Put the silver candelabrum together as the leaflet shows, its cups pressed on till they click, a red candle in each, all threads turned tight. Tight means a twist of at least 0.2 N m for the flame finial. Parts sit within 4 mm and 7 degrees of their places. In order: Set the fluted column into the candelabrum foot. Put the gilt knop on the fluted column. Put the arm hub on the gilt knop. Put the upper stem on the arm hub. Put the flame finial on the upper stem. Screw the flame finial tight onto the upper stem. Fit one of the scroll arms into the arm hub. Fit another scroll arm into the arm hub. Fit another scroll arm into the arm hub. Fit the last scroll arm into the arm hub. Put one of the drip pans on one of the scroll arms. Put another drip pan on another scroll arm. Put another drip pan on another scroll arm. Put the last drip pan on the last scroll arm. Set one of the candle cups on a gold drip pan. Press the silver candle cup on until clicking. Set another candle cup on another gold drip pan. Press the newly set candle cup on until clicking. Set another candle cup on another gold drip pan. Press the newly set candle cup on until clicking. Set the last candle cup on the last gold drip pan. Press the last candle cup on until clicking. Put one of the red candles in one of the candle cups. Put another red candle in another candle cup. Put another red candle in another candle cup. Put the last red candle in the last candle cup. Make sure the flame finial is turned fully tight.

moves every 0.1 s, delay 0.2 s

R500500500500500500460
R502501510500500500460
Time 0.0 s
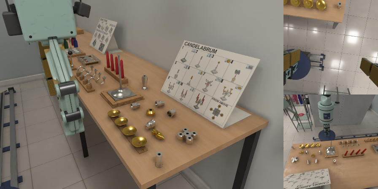C527 R458557348500600500550500413176e396374370

R506502526500500500460
R511503544500500500460
R514505555500500500460
R515506561500500500460
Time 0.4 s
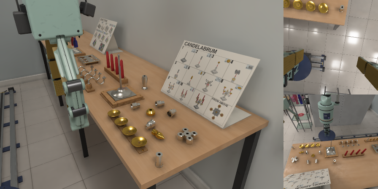C527 R459557353500600500549500413160e398374373

R516507563501500500460
R516507563501500500460
R516507563502499499460
R516508563502499499465
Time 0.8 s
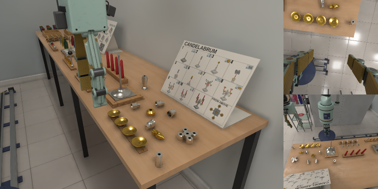C527 R467560382499600498549499413102e404376389

R515508562
R516509563
R516508563
R516509562
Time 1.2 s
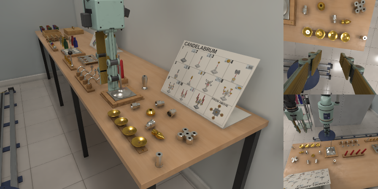C527 R474564410499600498549498413060e410380407

R516510563
R516510562
R516510563
R516511563
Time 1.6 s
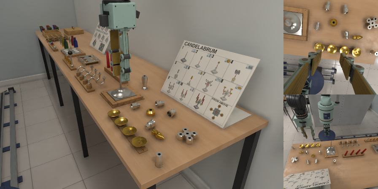C527 R482568437499600498550498413060e415386424

R516512562
R516513562
R516513562
R517514562
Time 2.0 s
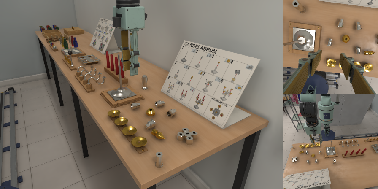C527 R489573465499600498550499413060e419395441

R516515562
R516517561
R516520561
R516524558
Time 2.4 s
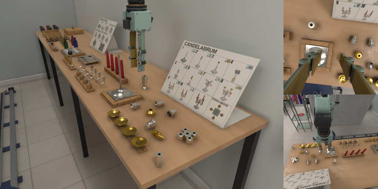C527 R496579492499600498550499413060e423407457

R514528553
R511529540
R507527524
R504518511
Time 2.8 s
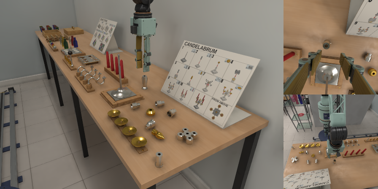C527 R502590516498600497550499413060e428424473

R503507503
hold
R501499499
hold
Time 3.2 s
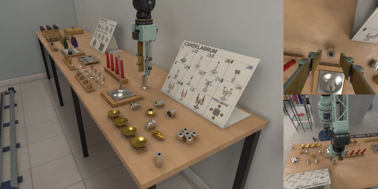C527 R504596521499600498550499413060e430432478

hold
R500509500
R500518500
R501523500
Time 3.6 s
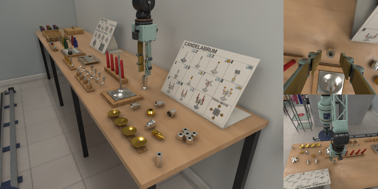C527 R504596520500600500550500413060e430431477

R500522500
R500517501
R500512501
R500506500
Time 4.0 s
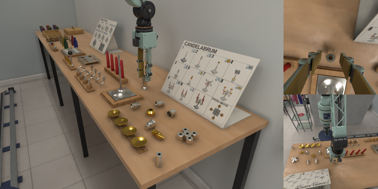C527 R504606520499600500550500413060e432437479

hold
hold
R500499500500500500460
R500500500500500500460
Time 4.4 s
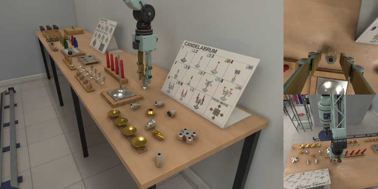C527 R504608521500600500550500413060e433440479

R500500500500500500460
R500500500500500500460
R501500500500500500466
hold
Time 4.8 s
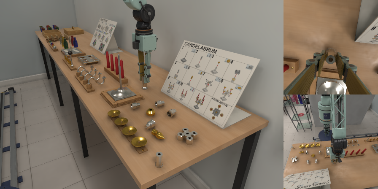C527 R504608521500600500550500413034e433439479

hold
hold
R497483498
R495465496
R490448492
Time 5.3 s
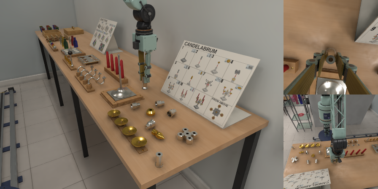C527 R504608521500600500550500413034e433439479

R487443489
R483439486
R481438485499499502500
R479442484
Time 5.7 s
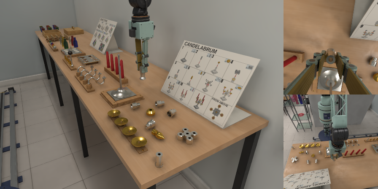C527 R500589517502600501550500413034e426422474

R477443482
R475444479
R471447477498499503500
R466458473
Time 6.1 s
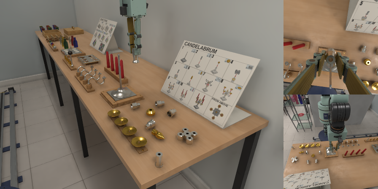C527 R491563510502600501551500414034e413400466

R464472472
R473494478
R485511488
R495514496
